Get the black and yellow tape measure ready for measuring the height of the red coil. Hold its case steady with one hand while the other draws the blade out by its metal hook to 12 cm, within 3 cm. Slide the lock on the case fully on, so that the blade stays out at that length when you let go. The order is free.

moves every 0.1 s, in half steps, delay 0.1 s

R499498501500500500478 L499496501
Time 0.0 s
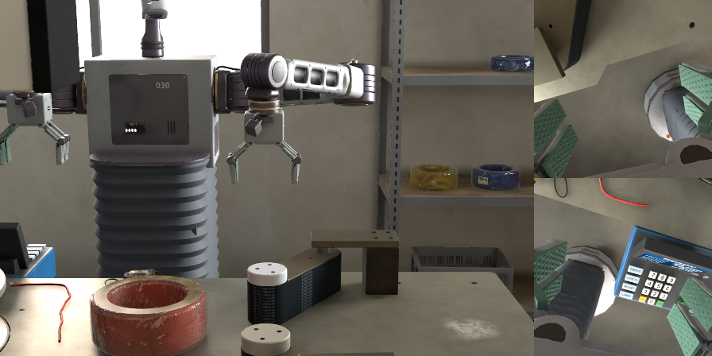C512 R372583660499600500400499502112e297547724 L497591649500600500400500502112e551549733

R504500501
R514506497
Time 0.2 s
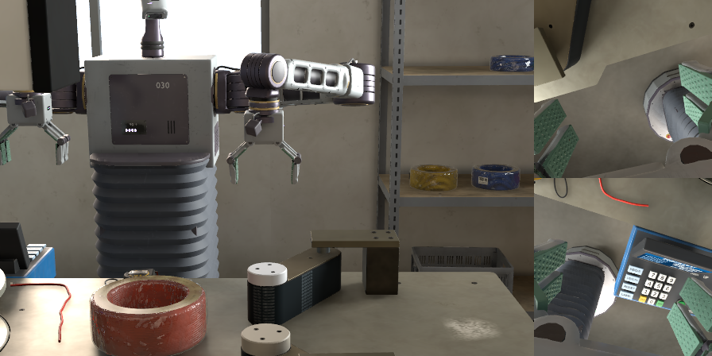C512 R373583660499600500400499502095e298547724 L497591649500600500400500502112e551549733

R531516491500502500500 L500498503
R551526485500504500500
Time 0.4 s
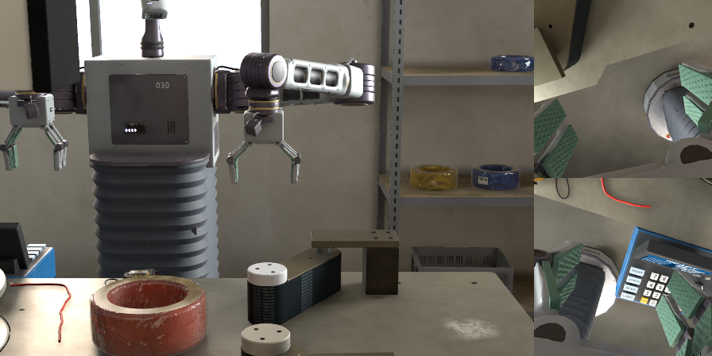C512 R375585659499600500400499502090e300548722 L497591649500600500400500502112e551549733

R568534480500506500500
R578540475
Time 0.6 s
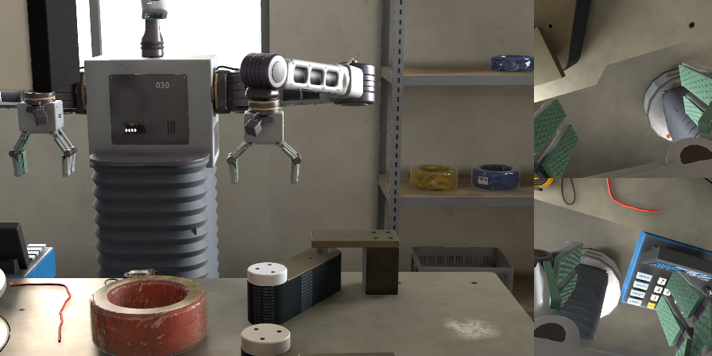C512 R382589656499600501400499504090e305549718 L497591649500600500400500501112e551549733

R582544474499504499500
R583544472499506499500
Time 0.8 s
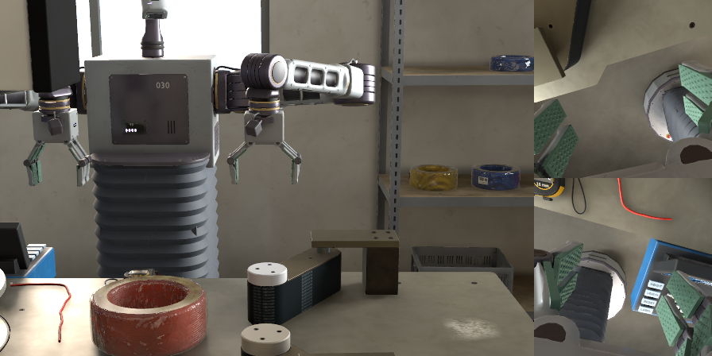C512 R393595652499600501400499506090e312550714 L497591649500600500400500502112e551549733

R582544474499506499500
R582546474499506499500
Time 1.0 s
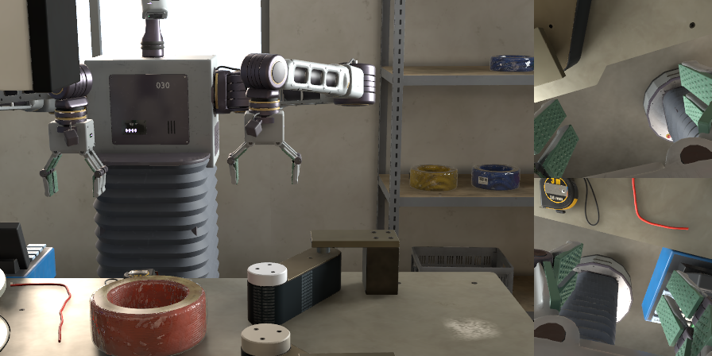C512 R400599650499600501400499508090e320552710 L497591649500600500400500501112e551549733

R579548474497506500500
R579550474
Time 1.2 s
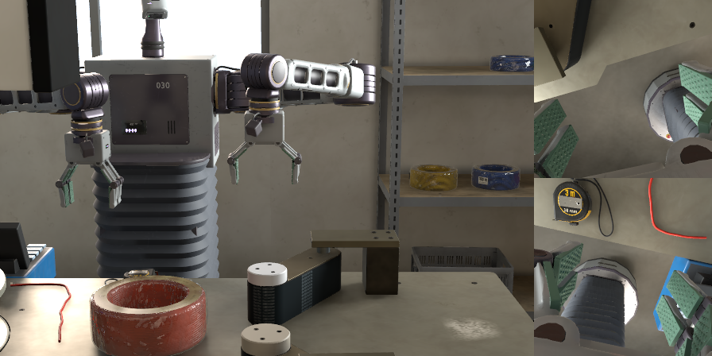C512 R409604647499600501401499510090e328554706 L497591649500600500400500501112e551549733

R576552474497504497500
R576556474497504497500 L497496503
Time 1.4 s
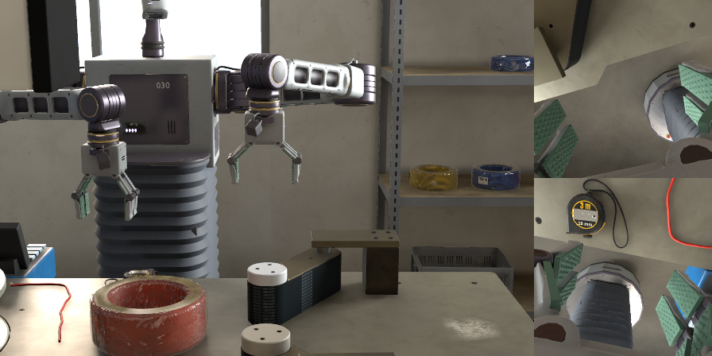C512 R417610644499600501401499511090e336556704 L497591649500600500400500501112e551549733

R568556477499504499500
R561552481499504499500
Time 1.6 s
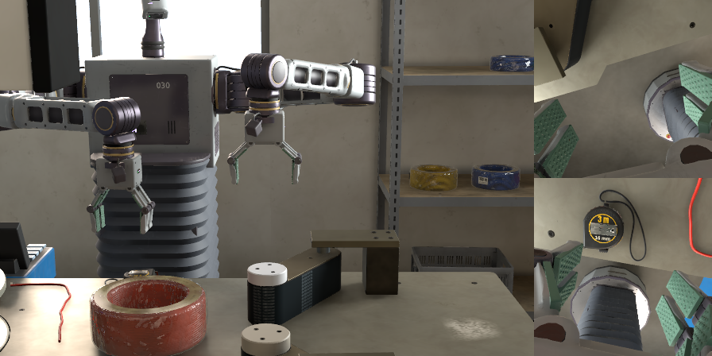C512 R427618641499600501401499513090e345559703 L497591649500600500400500501112e551549733

R545540485
R528524491
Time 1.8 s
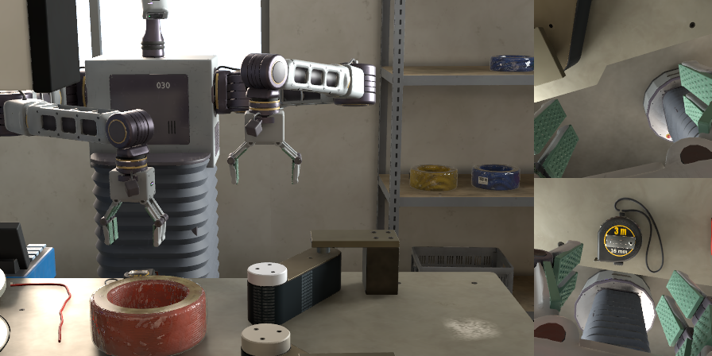C512 R431622639500600501401499514090e351561702 L497591649500600500400500501112e551549733

R511512497
hold
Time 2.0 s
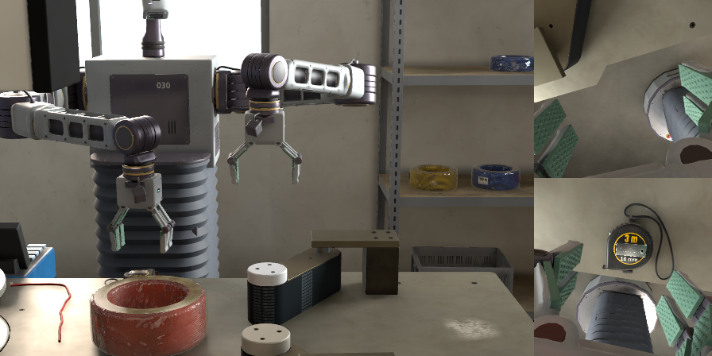C512 R432623639500600500401500514090e353562702 L497591649500600500400500501112e551549733

hold
R499496501
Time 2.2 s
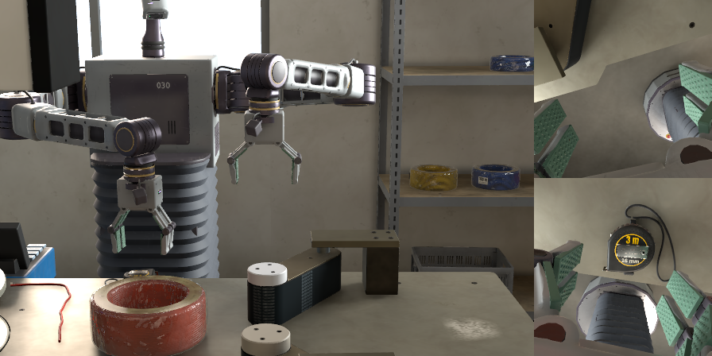C512 R432623639500600500401500514090e353562702 L497591649500600500400500501112e551549733

hold
hold
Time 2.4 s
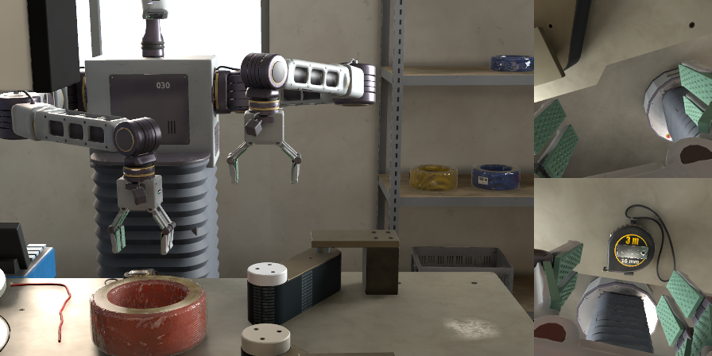C512 R433623639500600500401500514090e353562702 L497591649500600500400500502112e551549733

hold
R497496503
R496494504
